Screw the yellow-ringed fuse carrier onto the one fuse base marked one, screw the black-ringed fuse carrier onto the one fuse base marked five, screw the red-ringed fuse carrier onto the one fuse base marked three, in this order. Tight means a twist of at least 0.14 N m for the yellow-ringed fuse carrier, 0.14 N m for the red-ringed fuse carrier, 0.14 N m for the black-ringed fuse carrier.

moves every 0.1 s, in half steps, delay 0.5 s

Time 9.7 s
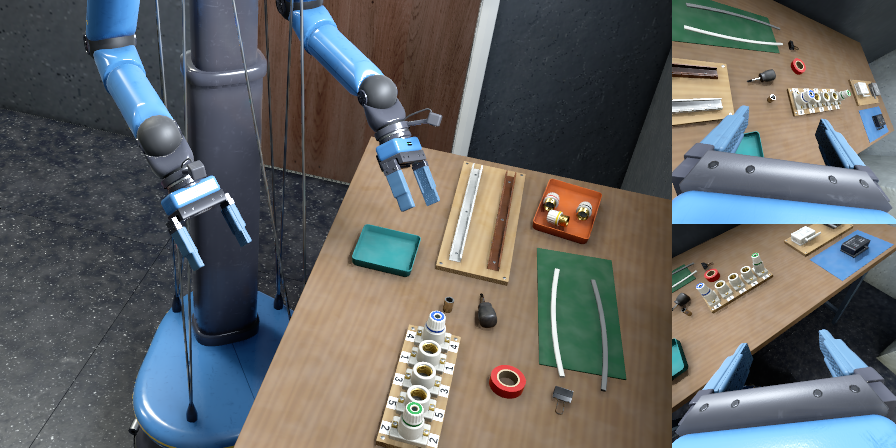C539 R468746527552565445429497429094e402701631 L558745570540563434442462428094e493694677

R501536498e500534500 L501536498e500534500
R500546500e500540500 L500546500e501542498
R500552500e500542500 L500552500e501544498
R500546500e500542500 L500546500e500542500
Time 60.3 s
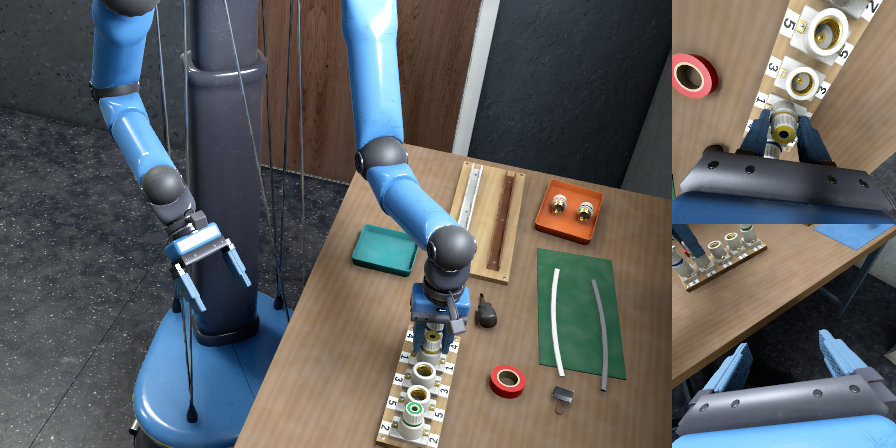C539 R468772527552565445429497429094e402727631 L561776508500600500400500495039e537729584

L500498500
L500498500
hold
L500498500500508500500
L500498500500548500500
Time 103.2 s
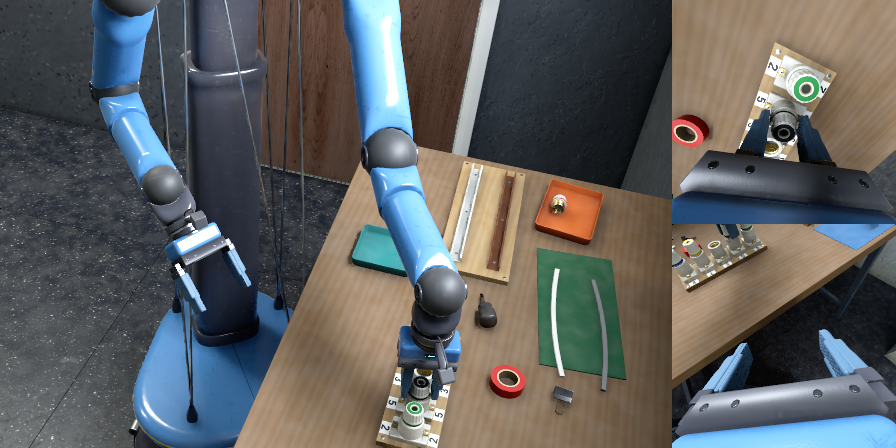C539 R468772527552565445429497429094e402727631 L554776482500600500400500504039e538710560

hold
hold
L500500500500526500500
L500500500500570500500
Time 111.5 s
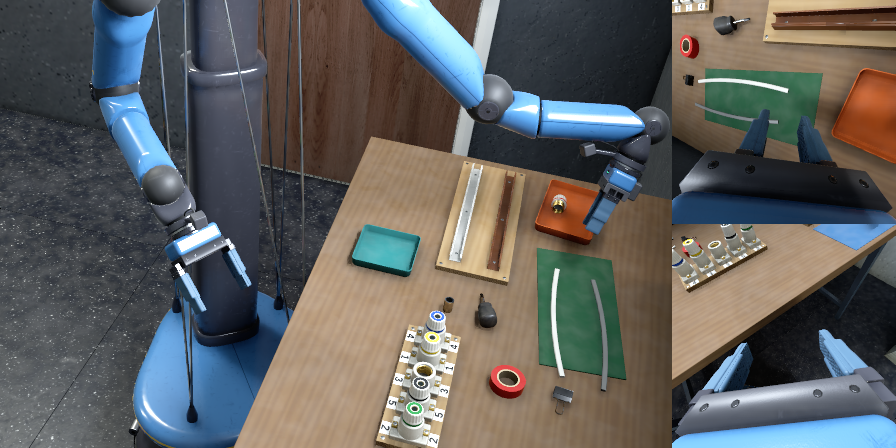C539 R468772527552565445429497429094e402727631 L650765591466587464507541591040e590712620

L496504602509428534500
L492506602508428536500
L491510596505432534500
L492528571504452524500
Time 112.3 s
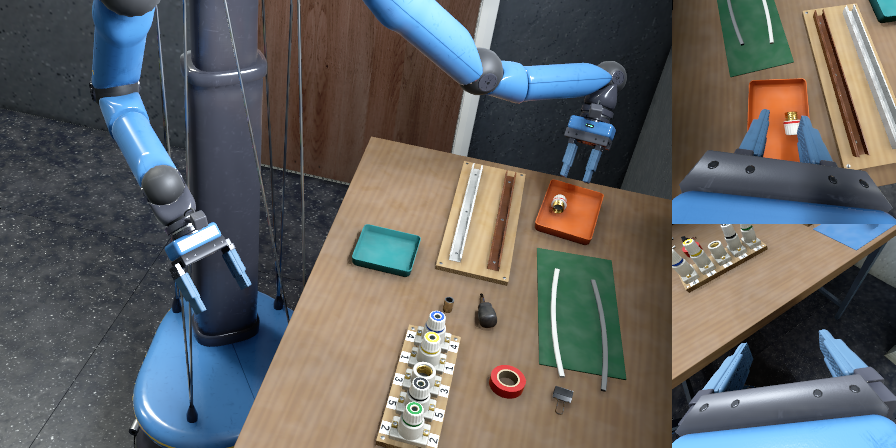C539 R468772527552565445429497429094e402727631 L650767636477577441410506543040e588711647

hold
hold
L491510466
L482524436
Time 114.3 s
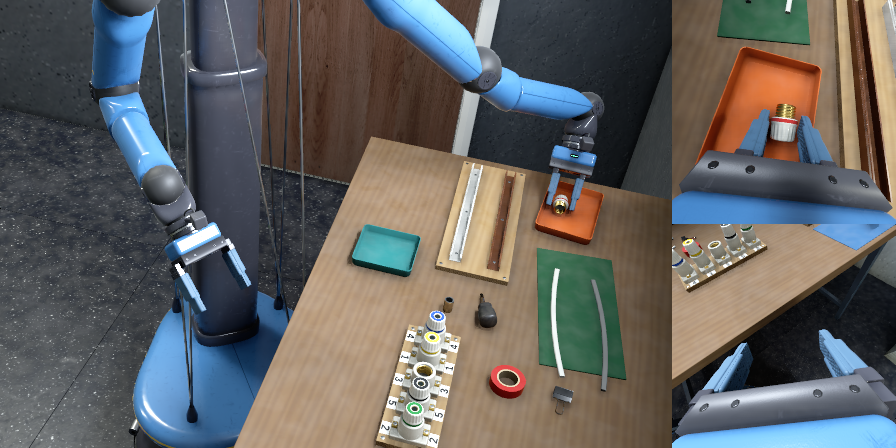C539 R468772527552565445429497429094e402727631 L648786630479577439405500532040e589711645

hold
hold
L500492500
L500476500
L501452498
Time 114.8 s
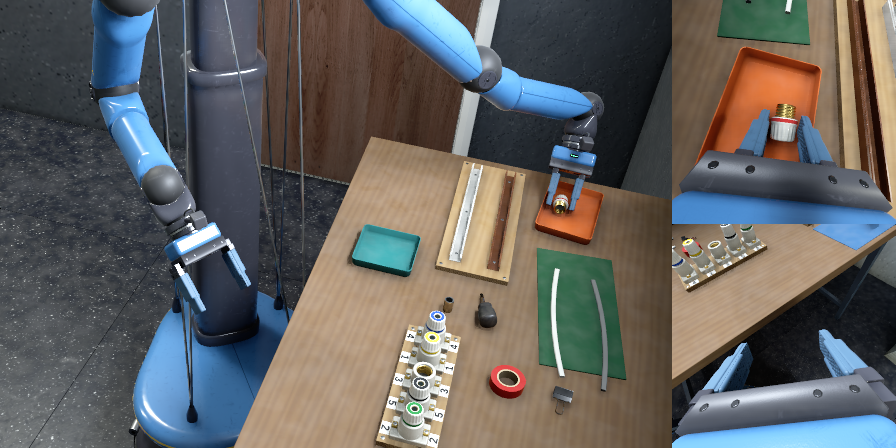C539 R468772527552565445429497429094e402727631 L648786630479577439405500532035e589710646

L498430499
L496436500
L497468501
hold
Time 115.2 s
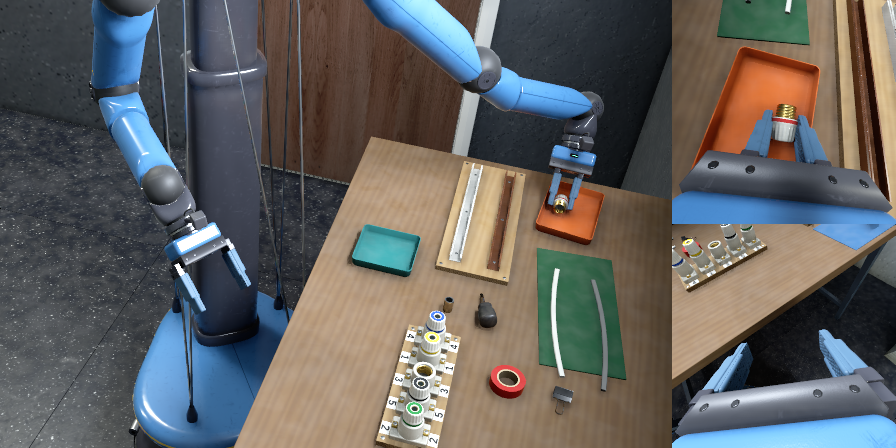C539 R468772527552565445429497429094e402727631 L648785630479577439405500532032e587713645

hold
hold
hold
L501498498
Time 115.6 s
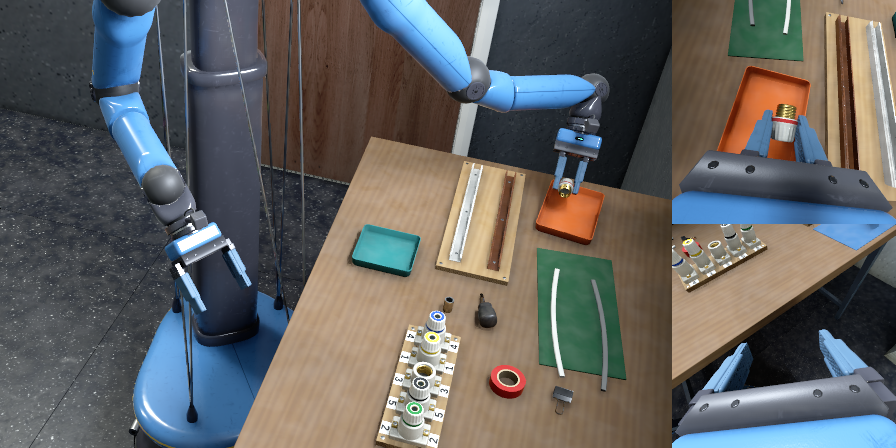C539 R468772527552565445429497429094e402727631 L647773630480577440405500532032e583717644

L501496498
hold
L500500500
hold
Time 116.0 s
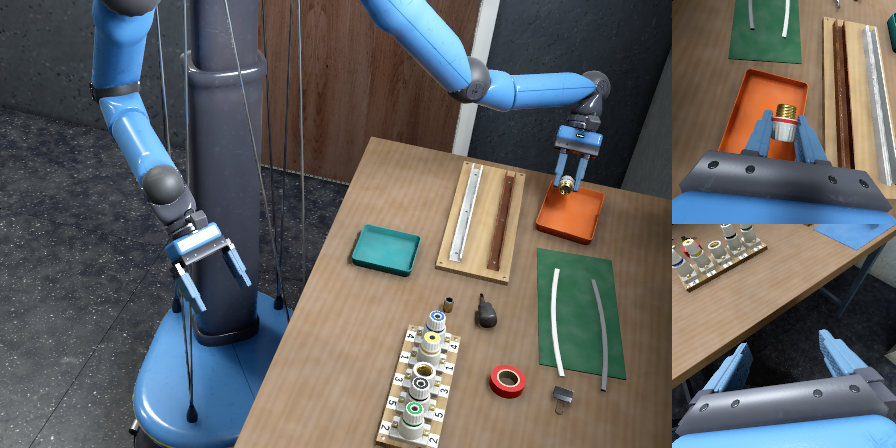C539 R468772527552565445429497429094e402727631 L648773630479577439405500532032e584716644

hold
L490498467508508488500
L479496432516514475500
L471496412522518469500
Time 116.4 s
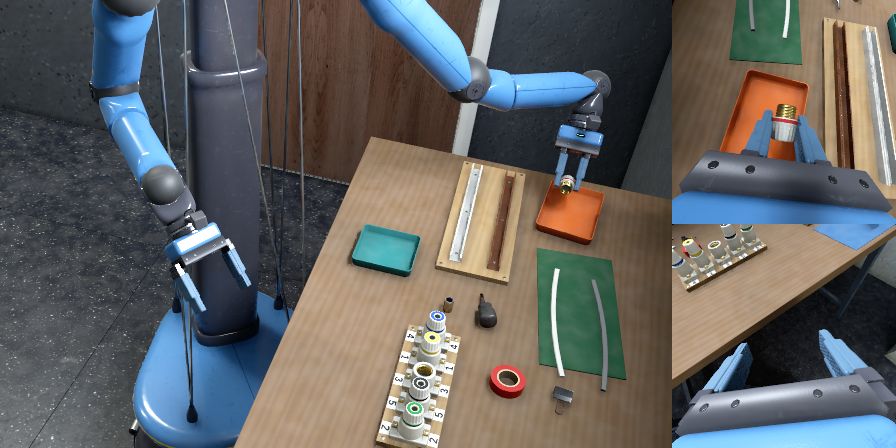C539 R468772527552565445429497429094e402727631 L648773630479577439405500532032e584716644

L467494407523522467500
L465494406522524466500
L466492409522524466500
L464490411522522466500
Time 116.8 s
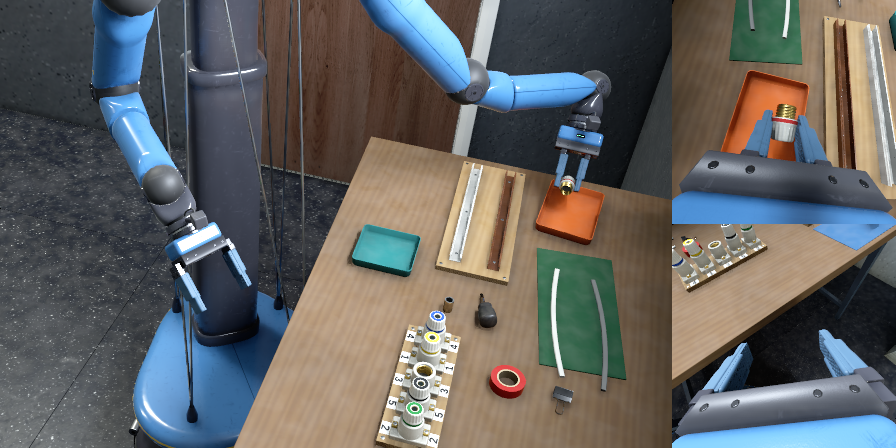C539 R468772527552565444429497429094e402727631 L647773626482580443407505536032e577723638

L462490411522522466500
L460488410522522469500
L458486409522520469500
L456486410519520470500
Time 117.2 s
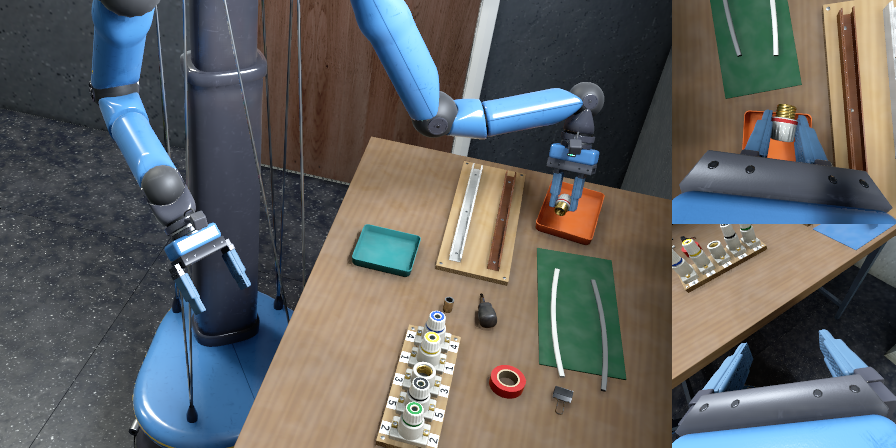C539 R468772527552565445429497429094e402727631 L639771605496592461417519553032e561733626

L453484413518518471500
L452484415518518471500
L452484415518518471500
L451484414517518473500
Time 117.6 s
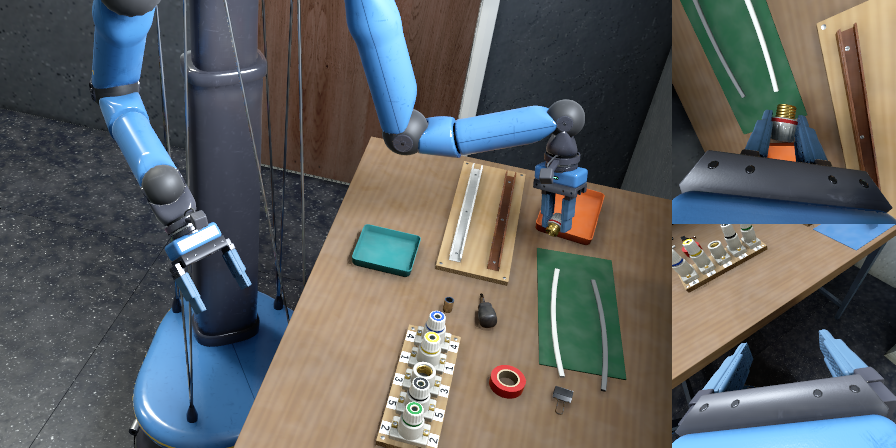C539 R468772527552565445429497429094e402727631 L631769586515596477433527570032e548737619

L448482414516518475500
L445482415518518476500
L444484417517516477500
L441486417514514478500
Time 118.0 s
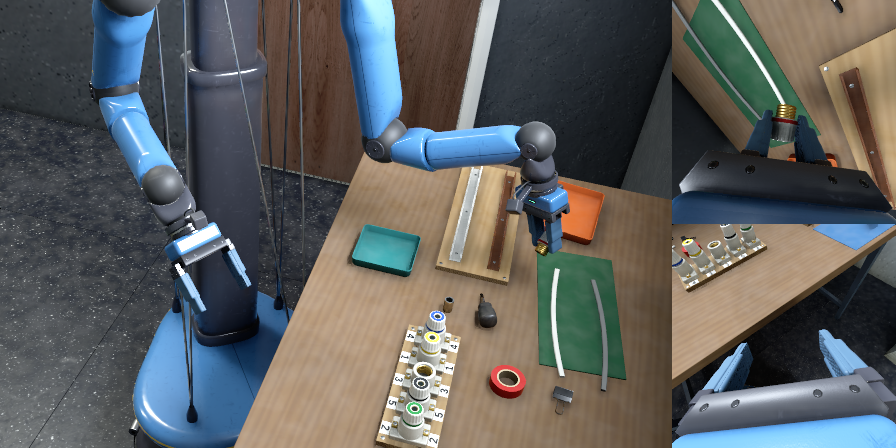C539 R468772527552565445429497429094e402727631 L621766566534593488451528582032e539739615

L437486420514514478500
L436486421513514480500
L435488423513514480500
L433492424512514481500
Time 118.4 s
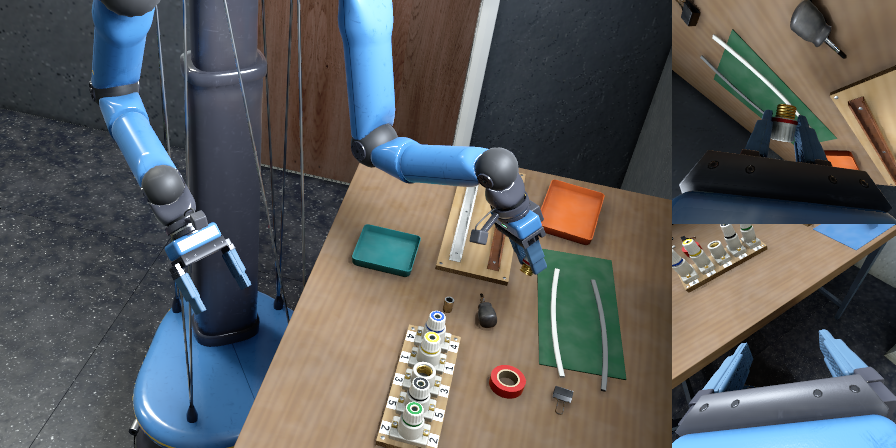C539 R468772527552565445429497429094e402727631 L610762547550586495467524591032e535739610

L430496424512512481500
L426496426512512481500
L425498428512512484500
L423502432512512484500
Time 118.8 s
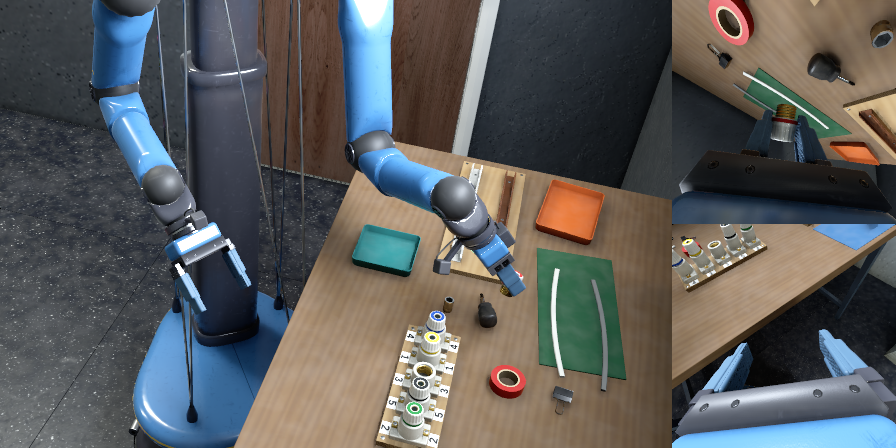C539 R468772527552565445429497429094e402727631 L596759529564577498481518596032e532737601

L421504435511512483500
L423512442510510485500
L431522449510510488500
L453538465507508493500
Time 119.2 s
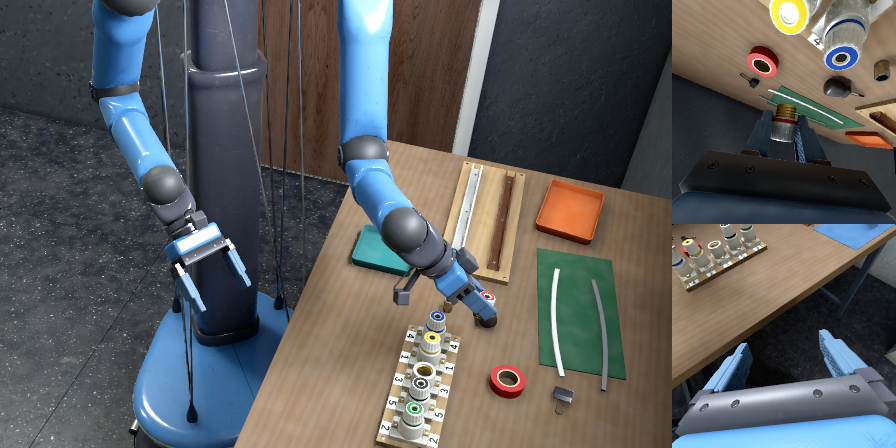C539 R468772527552565445429497429094e402727631 L580758513574567499492511599032e527733590

L478554486502504497500
L497546498
L502520501
hold
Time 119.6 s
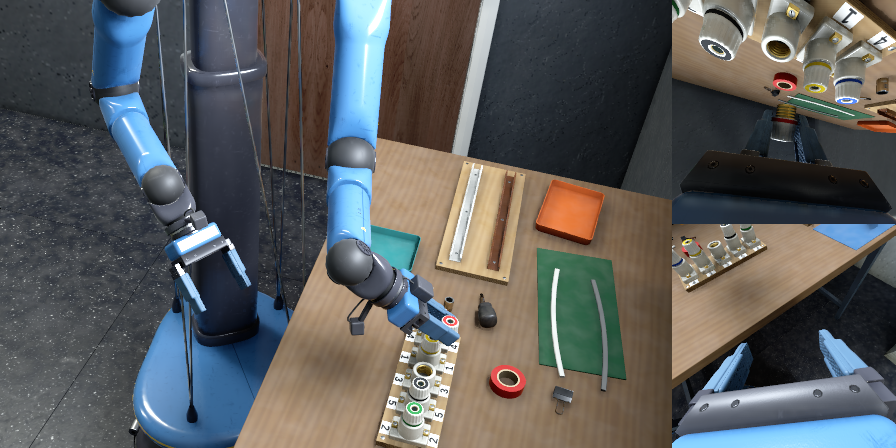C539 R468772527552565445429497429094e402727631 L563760499582558498501502600032e520727578

hold
hold
L500500500
L501506498
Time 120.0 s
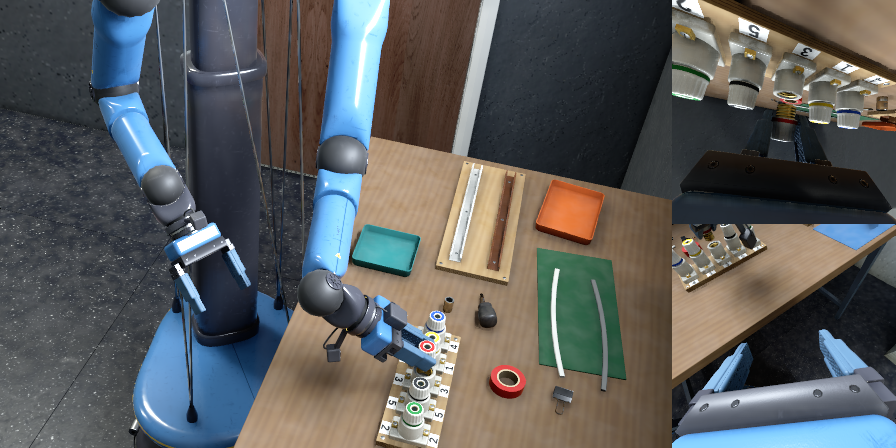C539 R468772527552565445429497429094e402727631 L559769495583555497503500600032e518725576

L499512497501500503500
L499514497
L500514500
L500510500
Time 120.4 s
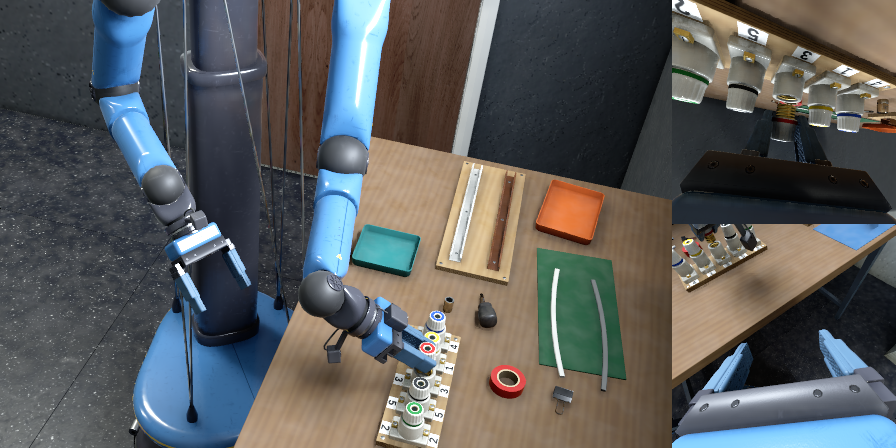C539 R468772527552565445429497429094e402727631 L559769496583555497504500600032e518725576

hold
hold
hold
hold
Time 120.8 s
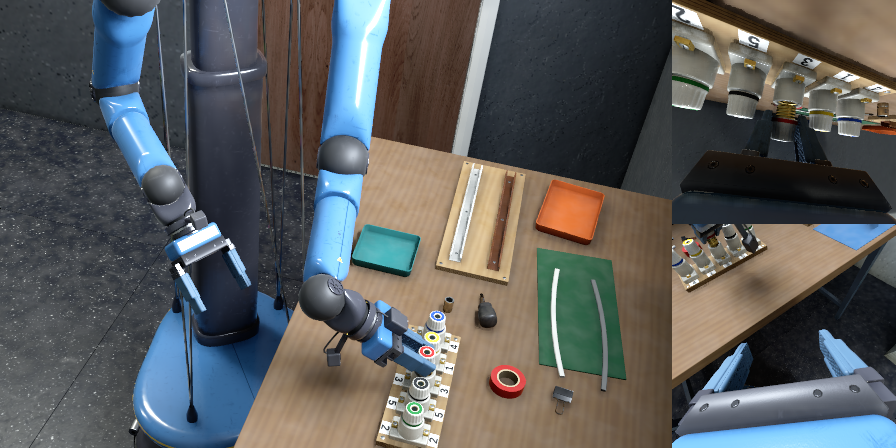C539 R468772527552565445429497429094e402727631 L559772495583556497503500600032e518725575

L497500501500500500510
L497500501500500500508
hold
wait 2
L500500500
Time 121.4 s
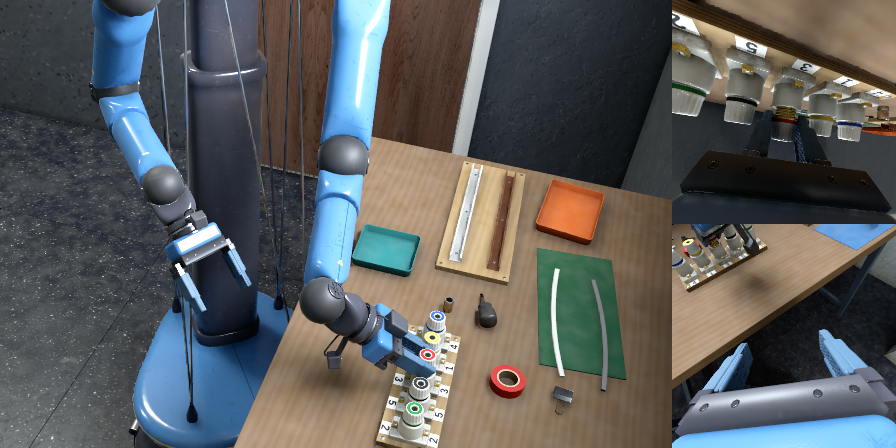C539 R468772527552565445429497429094e402727631 L559773495583556497503500600032e518725575

L502500501502498515500
L502500501502498544500
L499498502502500563500
L497498501502500568500
L497500501496482569500
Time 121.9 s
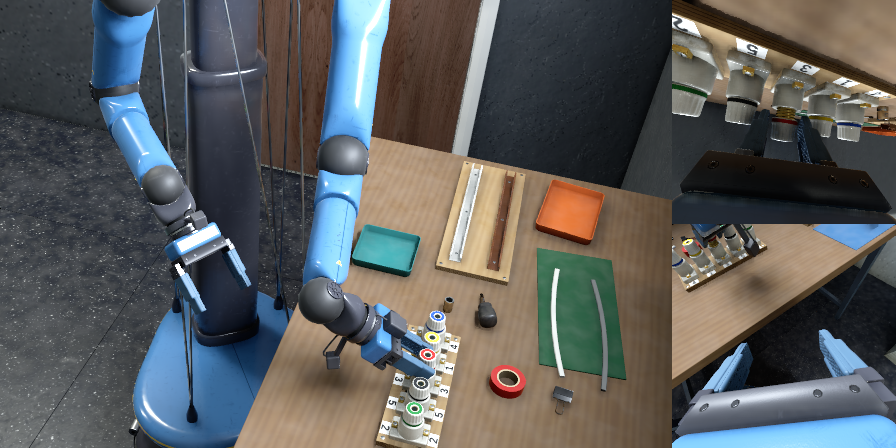C539 R468772527552565445429497429094e402727631 L559773495583556497503500600040e518725575

L497502501492448568500
L496504500488420563500
L497504498482408555500
L498502499481400538500
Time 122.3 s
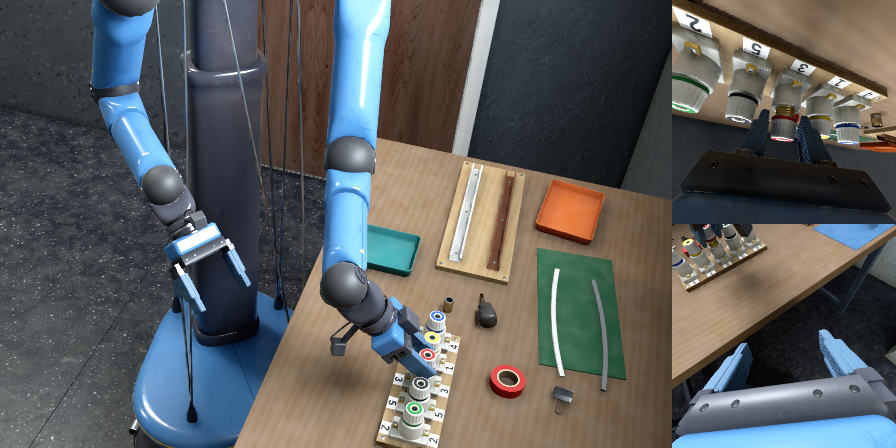C539 R468772527552565445429497429094e402727631 L559773495559581499503500600040e525726576

L501500503489394517500
L499498502498410503500
L497500501500440500500
L498500499500470500500
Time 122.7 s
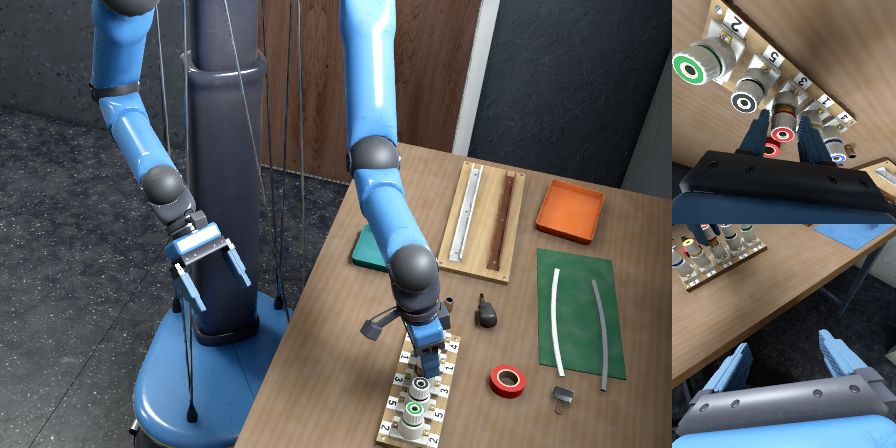C539 R468772527552565445429497429094e402727631 L558773495513599504460501592040e536721571

L500500500500490500500
hold
L502500501
hold
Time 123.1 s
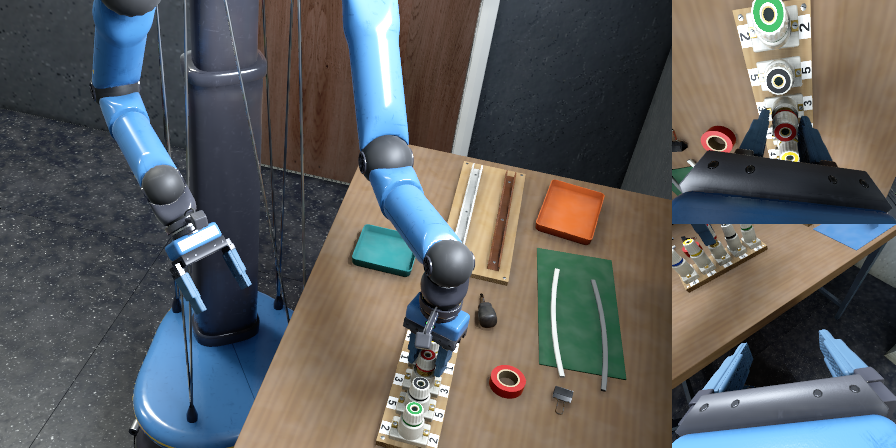C539 R468772527552565445429497429094e402727631 L558773496500600500411500545040e538722573

L500500500500500500460
hold
hold
hold
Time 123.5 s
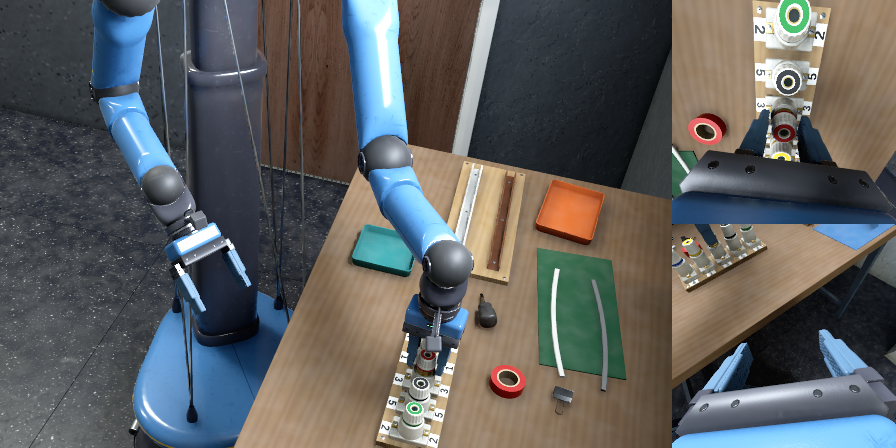C539 R468772527552565445429497429094e402727631 L558774495500600500407500537040e538722573

hold
hold
L500498500501524498500
L500500500501568498500
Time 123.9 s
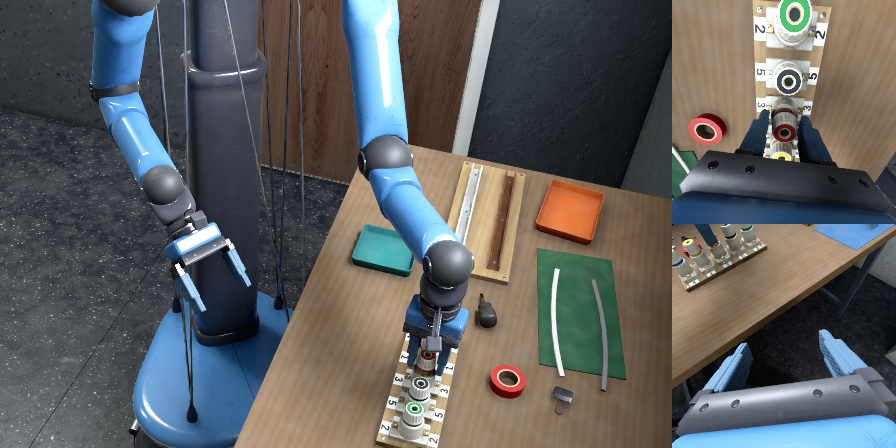C539 R468772527552565445429497429094e402727631 L558774495500600500407500537038e538722573

L500500500500600500500
L500500500498610499500
L500500500498610499500
L500500500500610500500
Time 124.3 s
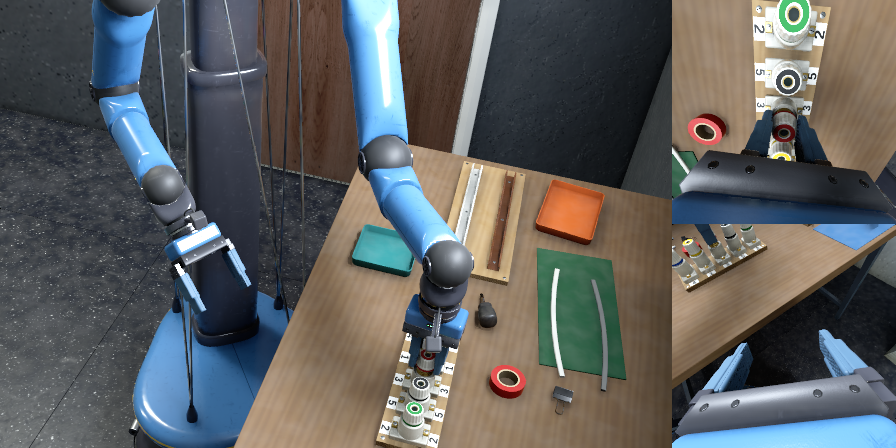C539 R468772527552565445429497429094e402727631 L557774495500600500410500544032e538722572

L500500500500610500500
L500500500500610500500
L500500500500610500500
L500500500500610500500
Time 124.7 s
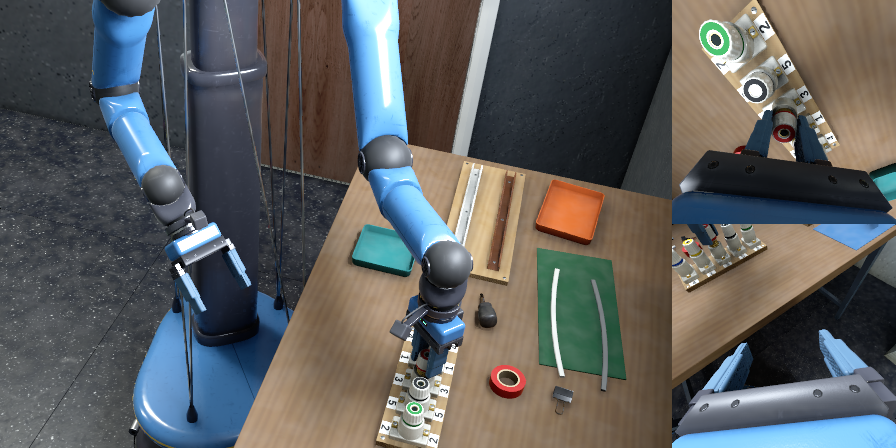C539 R468772527552565445429497429094e402727631 L558774495500600500468500595032e538722573

L500500500500610500500
L500500500500610500500
L502500501500610500500
L502500501500610500500
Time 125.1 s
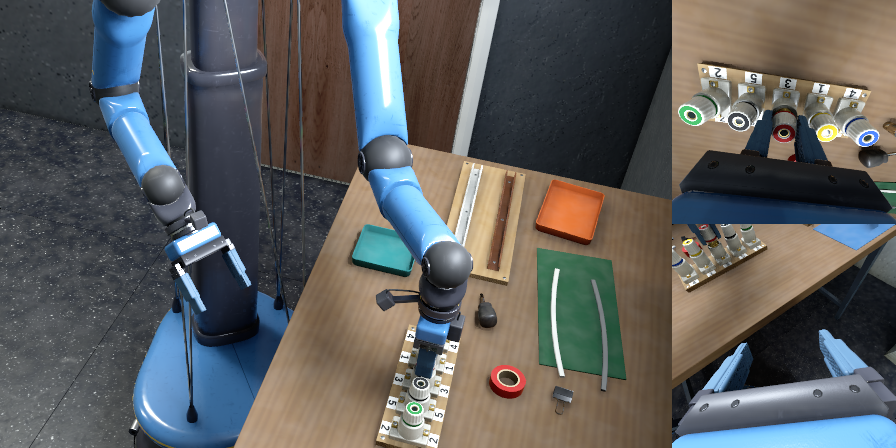C539 R468772527552565445429497429094e402727631 L558774495500600500549500587032e538722573

L502500501500610500500
L502500501500610500500
L502500501500610500500
L502500501500610500500
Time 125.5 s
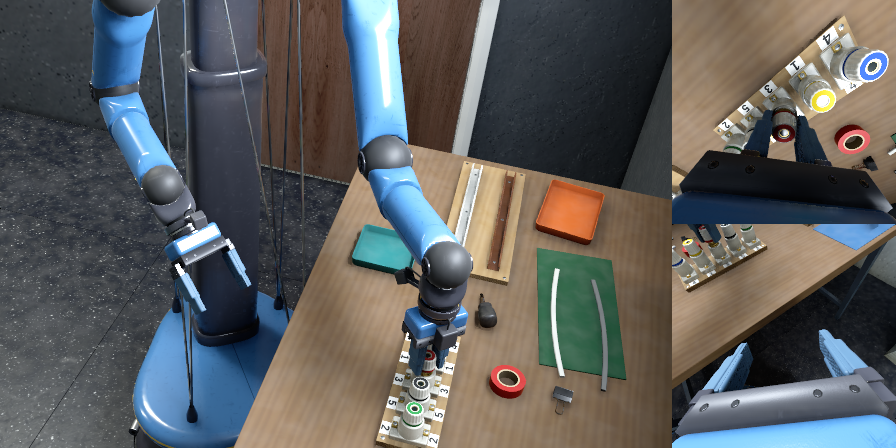C539 R468772527552565445429497429094e402727631 L557774495500600500597500522032e538722572

L502500501500610500500
L502500501500610500500
L502500501500610500500
L502500501500610500500
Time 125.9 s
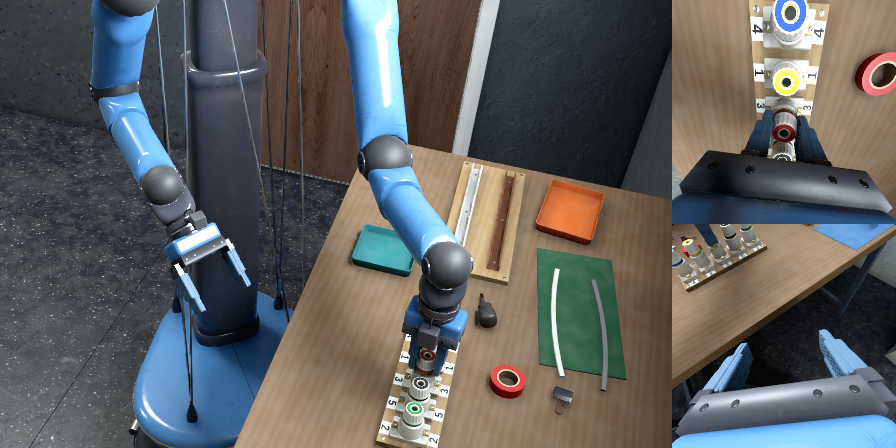C539 R468772527552565445429497429094e402727631 L557774495500600500582500442032e538722572

L502500501500610500500
L502500501500610500500
L503500499498610499500
L503500499498610499500
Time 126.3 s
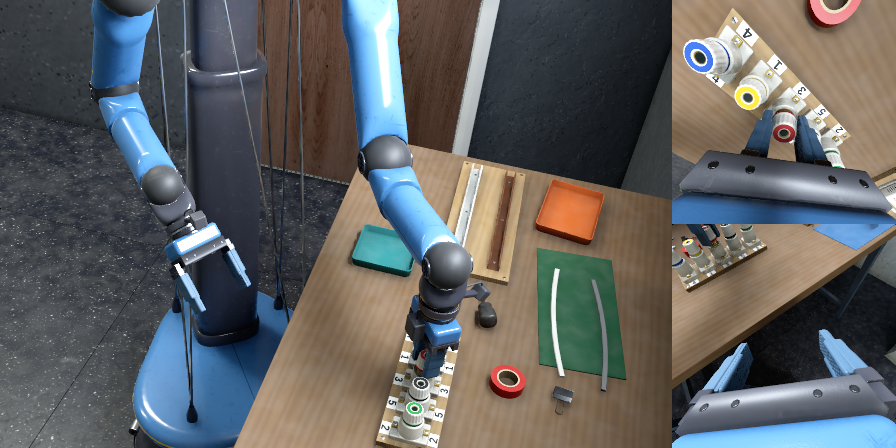C539 R468772527552565445429497429094e402727631 L557774495499600500512500401032e538722572

L503500499500584500500
L503498499500540500500
hold
hold
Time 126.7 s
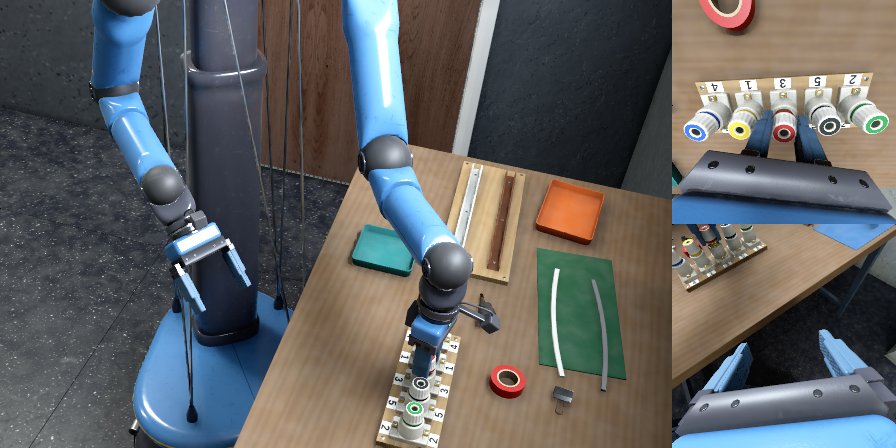C539 R468772527552565445429497429094e402727631 L557775495500600500434500425032e538722572

L503498499498500499510
L503498499498500499507
hold
hold
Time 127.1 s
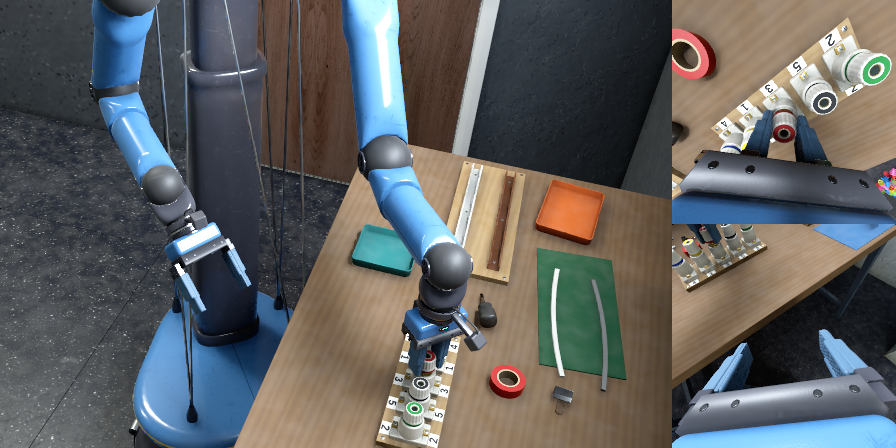C539 R468772527552565445429497429094e402727631 L557775495500600501411500455032e538722572

L500500500500492500500
L497500501500454500500
L498500499500412500500
L500500500500394500500
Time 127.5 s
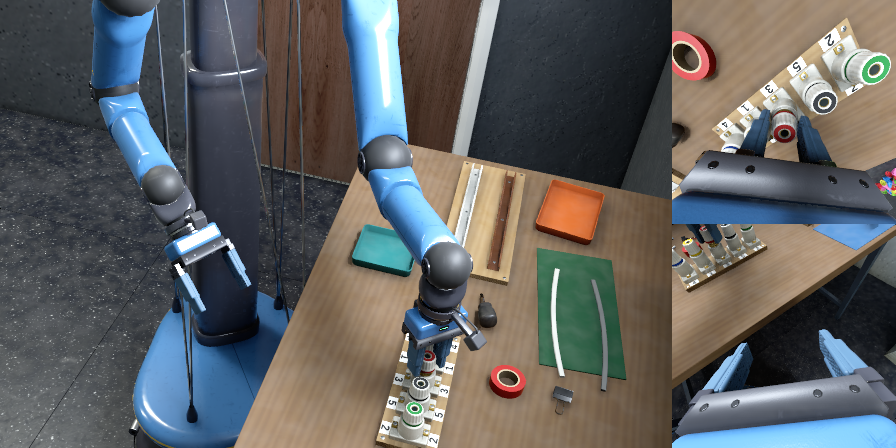C539 R468772527552565445429497429094e402727631 L558774495500600500410500455042e538722573

L500498500500390500500
L499500502500390500500
L500500500499390502500
L500500500499390502500
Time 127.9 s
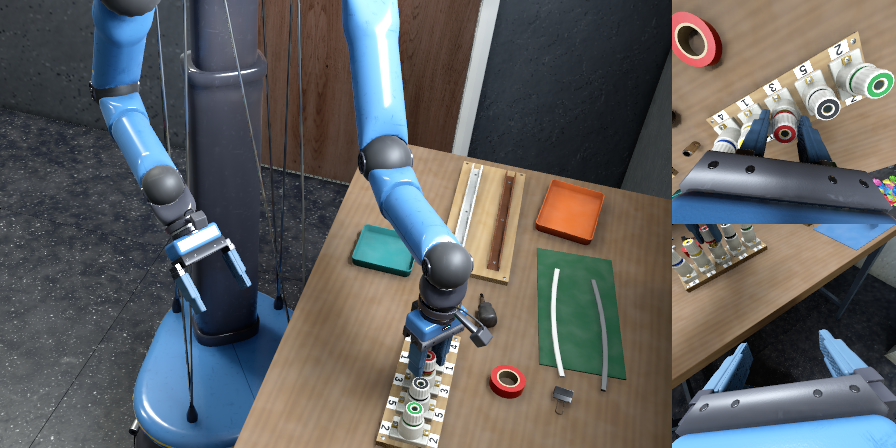C539 R468772527552565445429497429094e402727631 L558775495500600500431500428039e538722573

L500498500502390501500
L500498500502390501500
L500500500500390500500
L500500500500390500500
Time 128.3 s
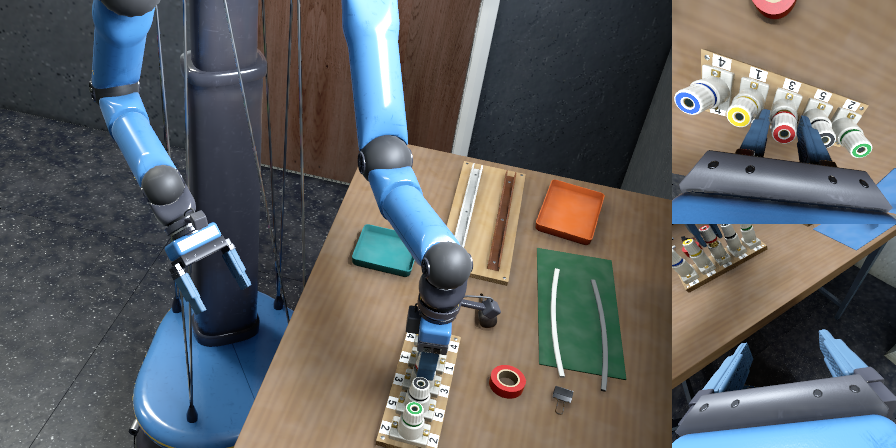C539 R468772527552565445429497429094e402727631 L558775495500600500507500400039e538722573

L500500500500390500500
L500498500500390500500
L499500502500390500500
L500500500502390501500
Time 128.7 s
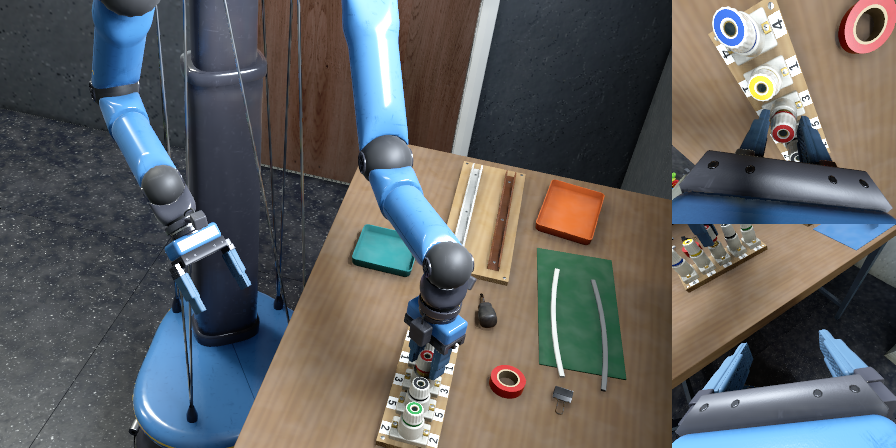C539 R468772527552565445429497429094e402727631 L558775495500600500579500439039e538722573

L500500500502390501500
L500498500500390500500
L500500500500390500500
L500500500500390500500
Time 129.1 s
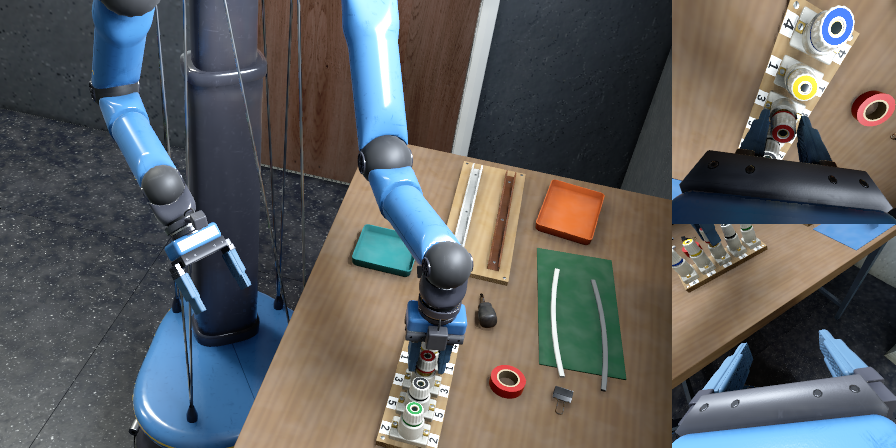C539 R468772527552565445429497429094e402727631 L558774495500600499598500518039e538722573

L500498500500390500500
L499500502500390500500
L500500500500390500500
L500500500500390500500
